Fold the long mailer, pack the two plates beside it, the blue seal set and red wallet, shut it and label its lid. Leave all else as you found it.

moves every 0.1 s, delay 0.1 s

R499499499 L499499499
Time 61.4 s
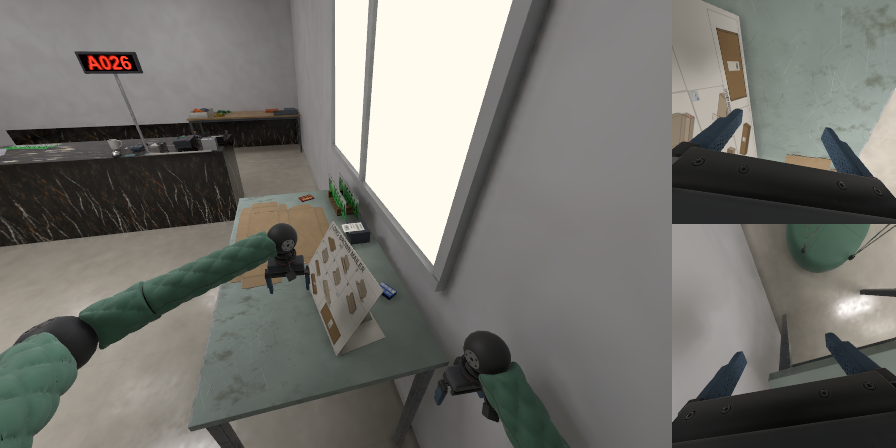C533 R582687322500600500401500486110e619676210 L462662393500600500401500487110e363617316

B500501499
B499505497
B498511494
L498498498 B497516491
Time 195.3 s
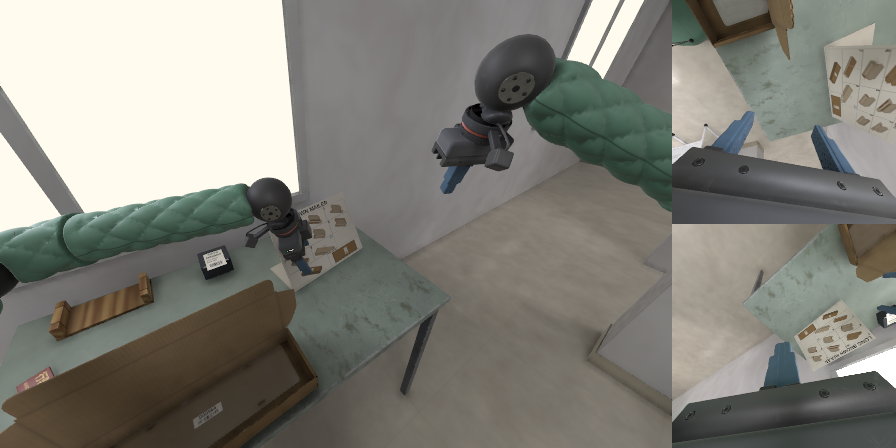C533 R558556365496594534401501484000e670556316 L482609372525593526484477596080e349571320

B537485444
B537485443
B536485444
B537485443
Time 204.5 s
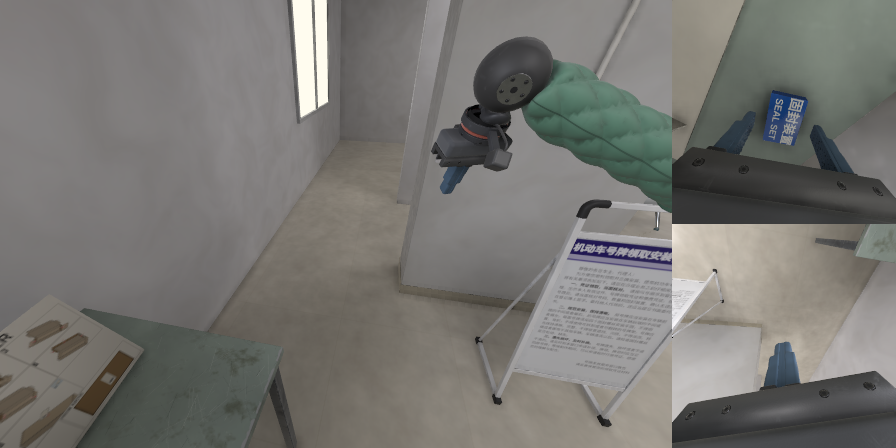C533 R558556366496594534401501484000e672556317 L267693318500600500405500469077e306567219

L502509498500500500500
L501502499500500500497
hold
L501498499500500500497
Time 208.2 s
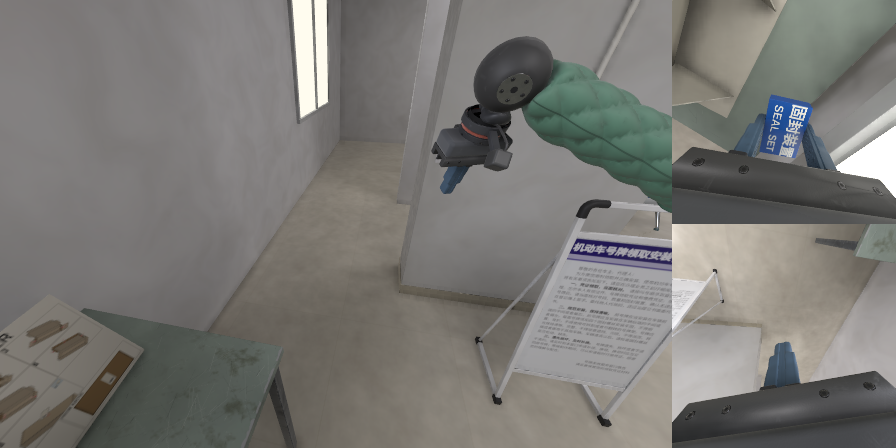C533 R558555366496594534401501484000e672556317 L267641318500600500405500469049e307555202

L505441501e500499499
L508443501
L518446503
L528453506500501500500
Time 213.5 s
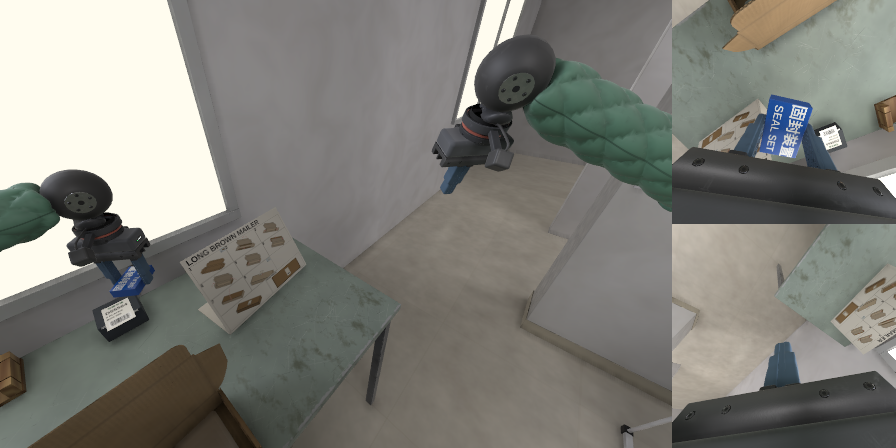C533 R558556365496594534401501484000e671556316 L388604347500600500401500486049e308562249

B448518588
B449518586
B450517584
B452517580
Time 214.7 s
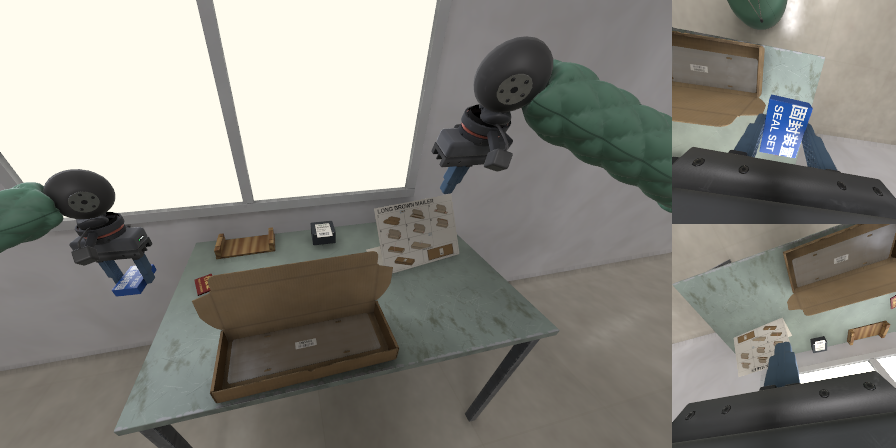C533 R558556366496594534401501484000e671556317 L388604348500600500401500486049e309562251

B489504519
B494503510
hold
hold
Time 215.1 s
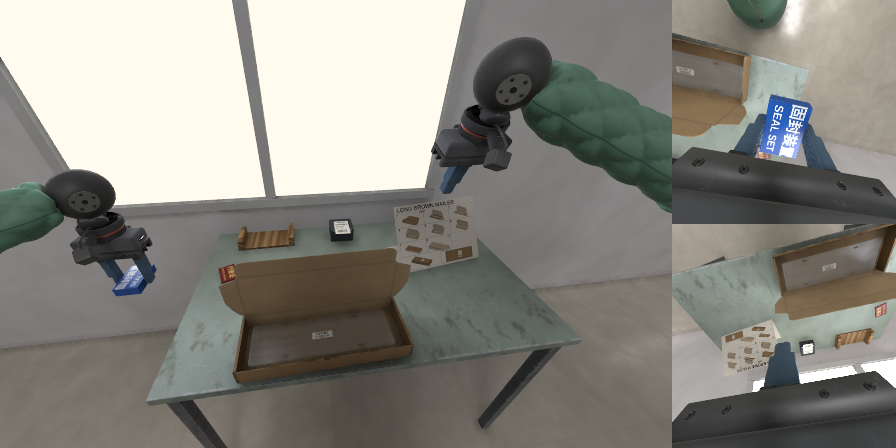C533 R558556366496594534401501484000e671556318 L388604348500600500401500486049e309563252

hold
hold
hold
hold
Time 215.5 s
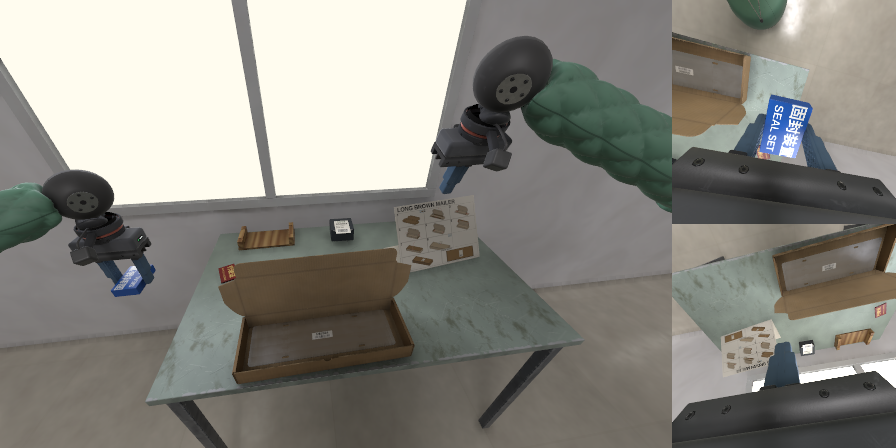C533 R558556365496594534401501484000e670556316 L387604347500600500401500486049e308562249

hold
hold
hold
L517513503
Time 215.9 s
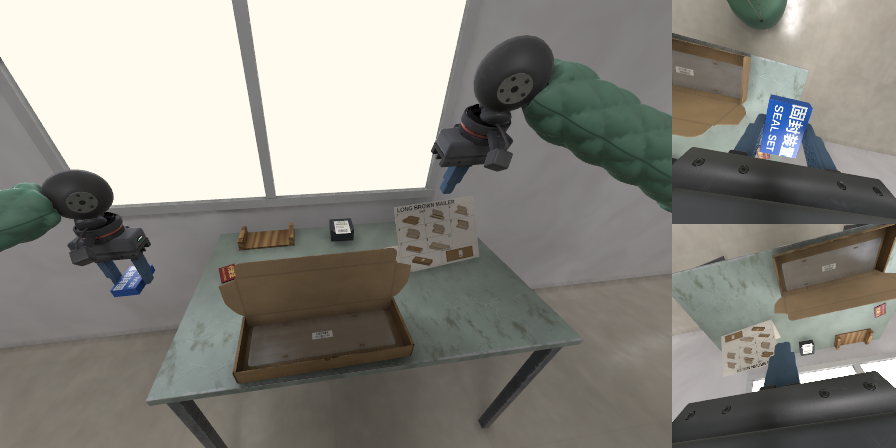C533 R558556366496594534401501484000e671556317 L388604347500600500401500486049e308562250

L532528506
L542537508
L542537508
L540535507
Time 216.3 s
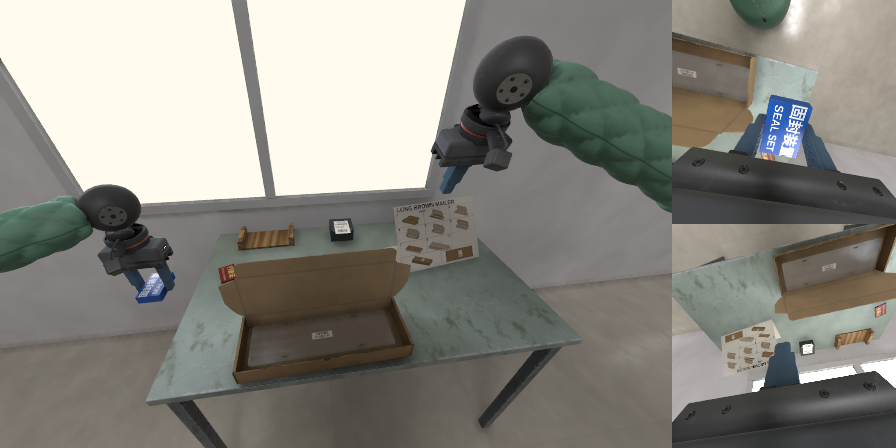C533 R558556366496594534401501484000e671556317 L398614350500600499401500486049e310567259

L540536507e516520539
L539535507e518520539
L539535507e520521539
L540536508e521522539
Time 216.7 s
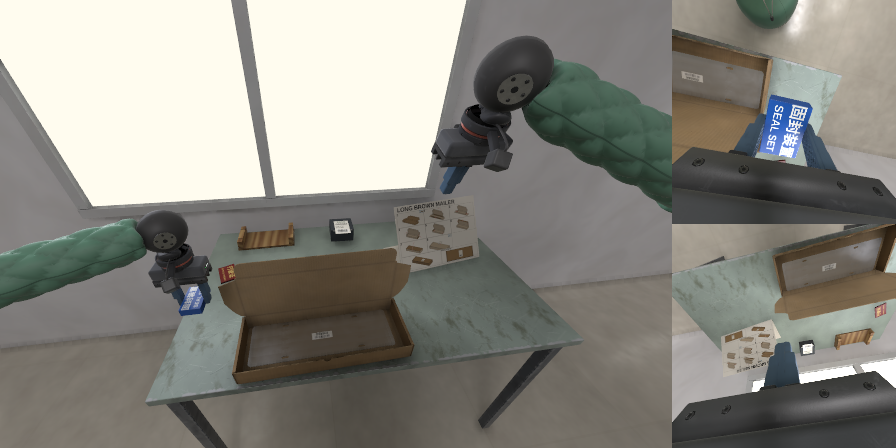C533 R558556365496594534401501484000e671556316 L414630353500600499401500486049e316575273

L539535508
L540536508501499500500
L539535507
L538535507
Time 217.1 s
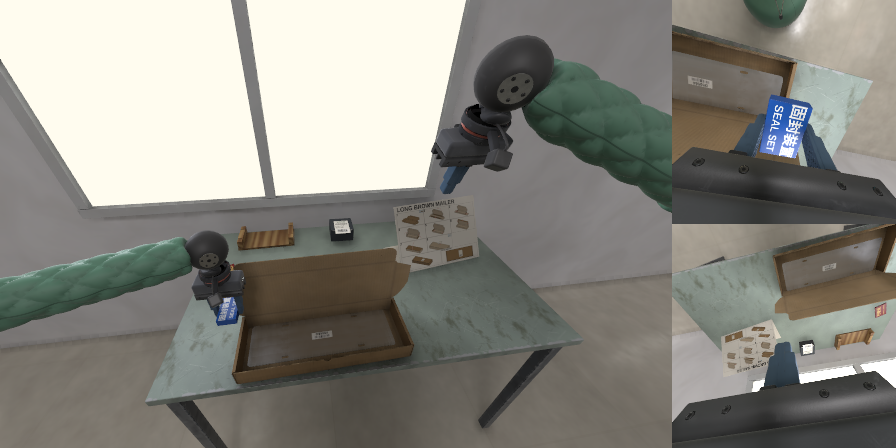C533 R558556365496594534401501484000e670556316 L430645357500600500401500485049e325584288

L538535507
L538536507e531525531
L538535507e532524530
L538535508e533525528
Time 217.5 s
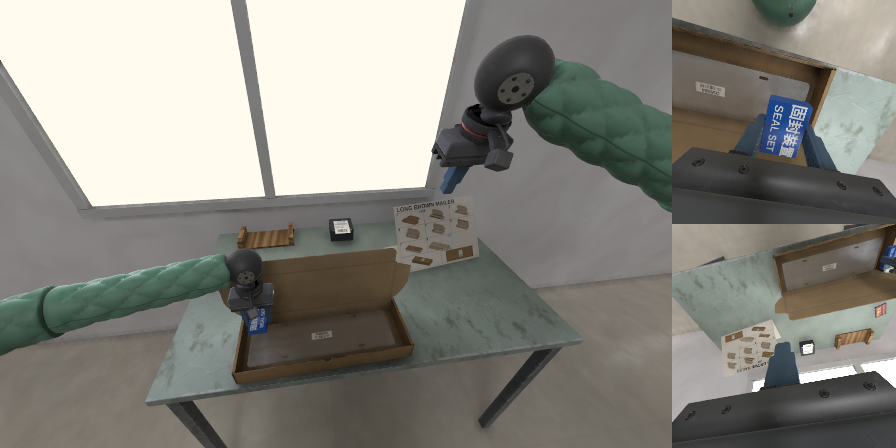C533 R558556365496594534401501484000e670556316 L447661360500600500401500485049e336595300

L536534507e533526525
L522520504
hold
L499498499
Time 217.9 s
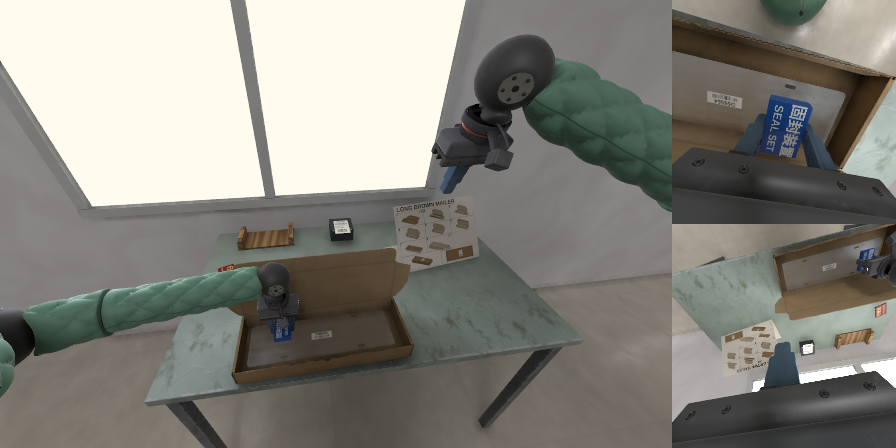C533 R558556365495594534401501484000e670556316 L460674363499600500401499485049e347603309

hold
hold
hold
hold
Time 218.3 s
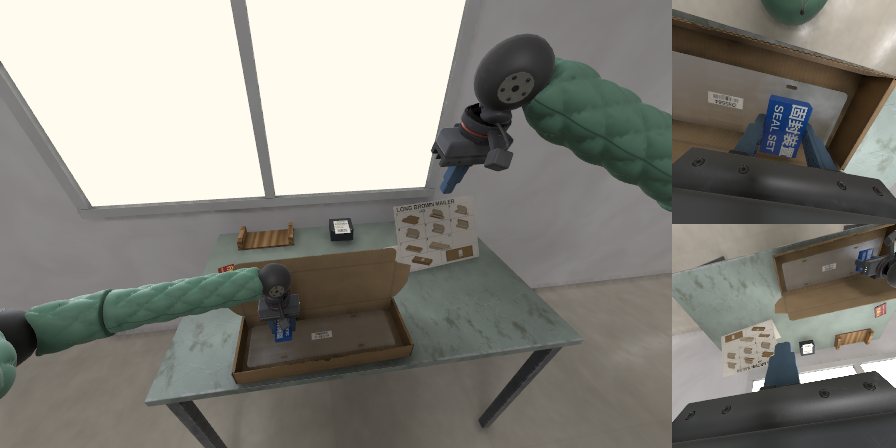C533 R557556365496594534401501484000e670556316 L460674363500600500401500485049e347603309

L499498500
L498498499
hold
hold
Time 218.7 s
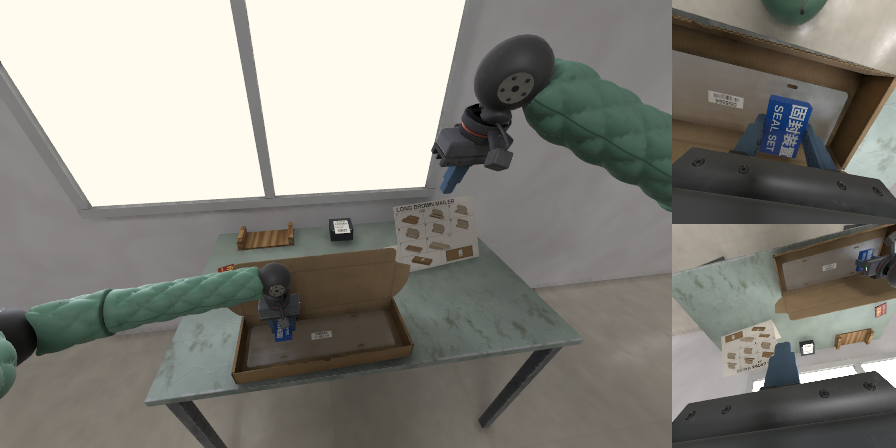C533 R558556365495594534401501484000e670556316 L460674363500600500401500485049e347603309

hold
R499498498 L499518499
L499537499
L499545498e509521498
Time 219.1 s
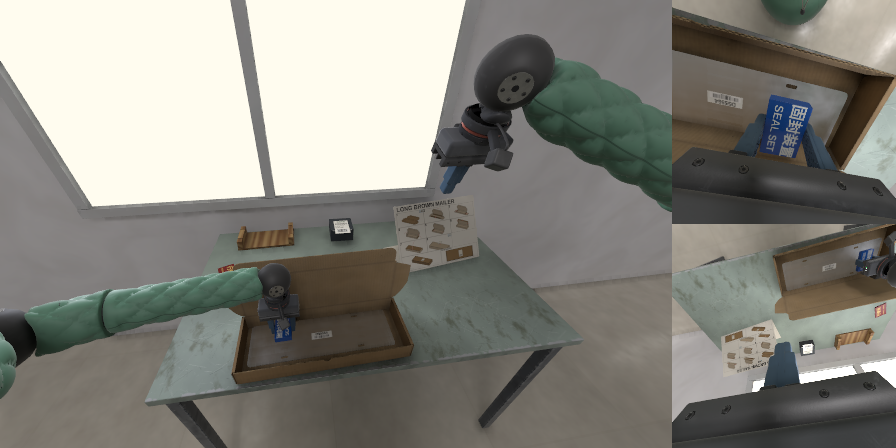C533 R558556365496594534401501484000e670556316 L460676363500600500401500485049e347604309

L499539499e509517499
L499529498e508513500
L499518499500500500515e506509500
L499507499e504505501
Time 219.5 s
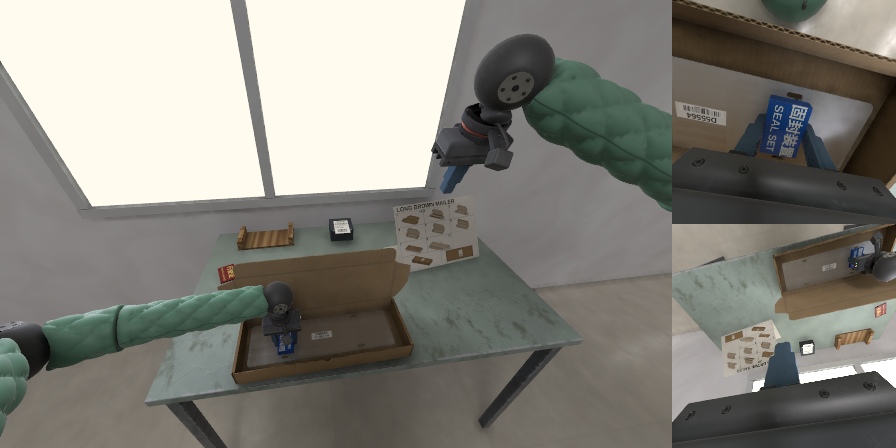C533 R558556365496594534401501484000e670556316 L460693363500600500401500485049e350611307

L499501499e503502502
hold
L499495499
L499478499
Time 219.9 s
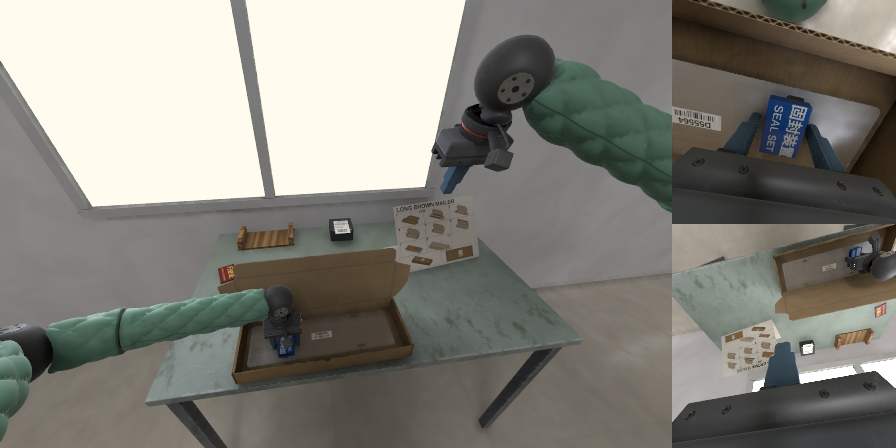C533 R558556365496594534401501484000e670556316 L460695363500600500401500485064e350612307

L499459499
L499448499e494478507
L499451499e496479508
L500469499e499487506
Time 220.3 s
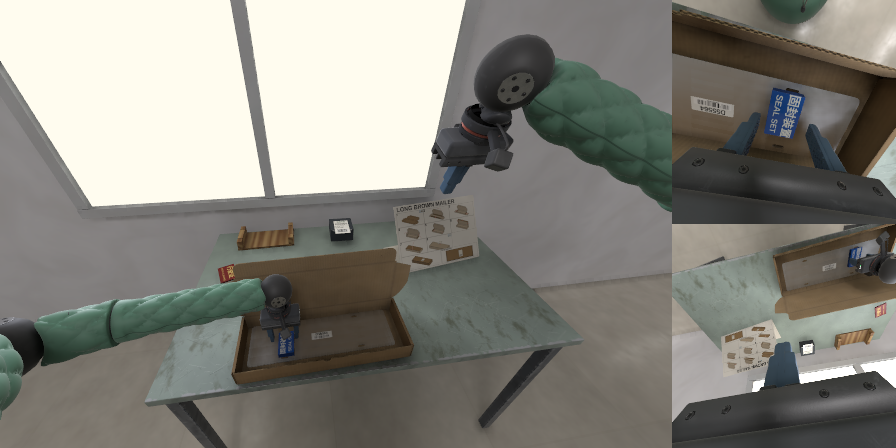C533 R558556365496594534401501484000e670556316 L460682363500600500401500485064e348607308

L500487499
hold
hold
hold
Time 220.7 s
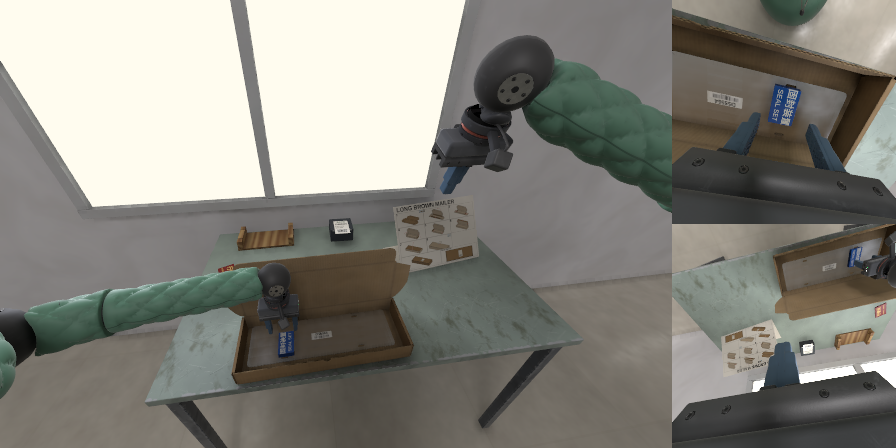C533 R558556365496594534401501484000e670556316 L460674363500600500401500485064e347603309

hold
hold
L499499497
hold
hold
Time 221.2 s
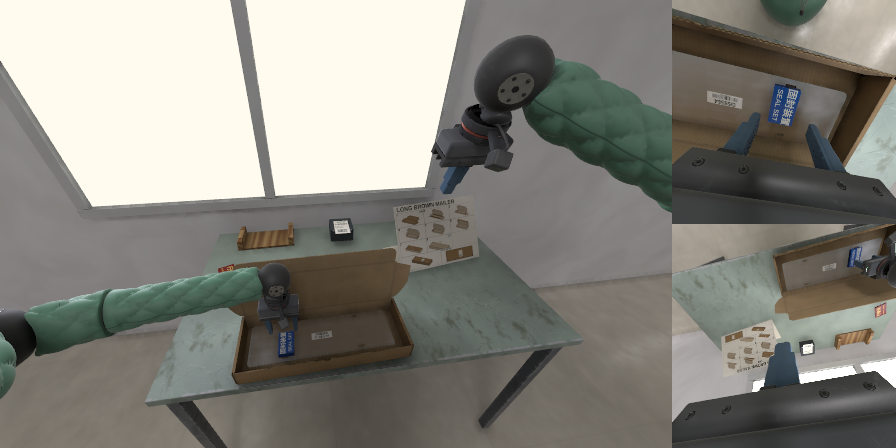C533 R558556365496594534401501484000e670556316 L460674363500600500401500485064e347603309

hold
L481485497
L463472495
L451463494
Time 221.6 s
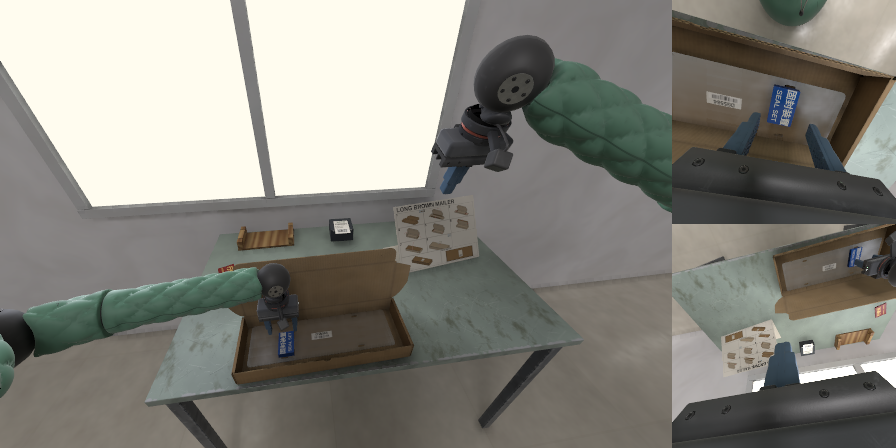C533 R558556365495594534401501484000e670556316 L458673362500600500401499485064e345602307

L453463493e469474474
L456462494e473473476
L456461496500499500500e475473475
L458461498500498500500
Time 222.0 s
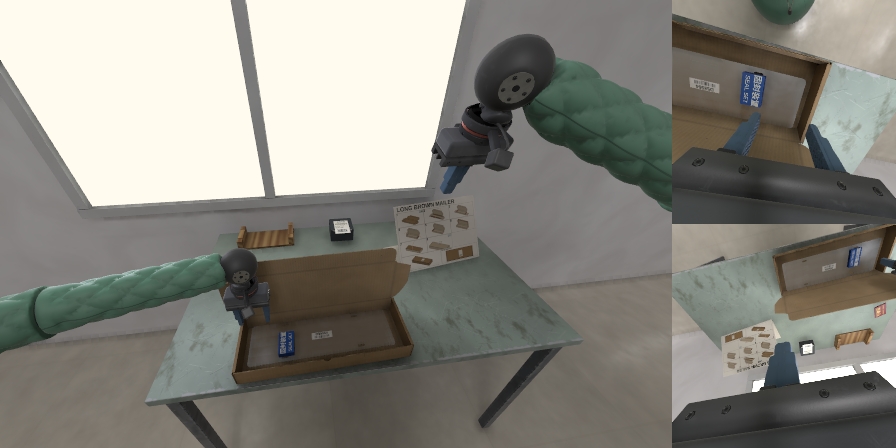C533 R558555365496594534401501484000e670556316 L439657361500600500401500485064e332591295

L457460500500497500505
L458460501499496500500
L459460505500496500513
L460461512500495500500
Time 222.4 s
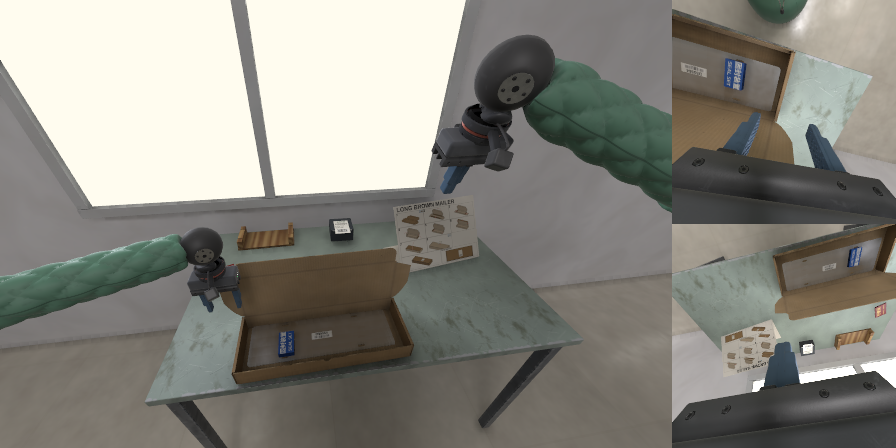C533 R558556365495594534401501484000e670556316 L422641361500600500402500481068e322581283

L461465519500494500510
L465477532500493500500e501489505
L471492542500493500507e508496517
L479508547500493501500e513505525
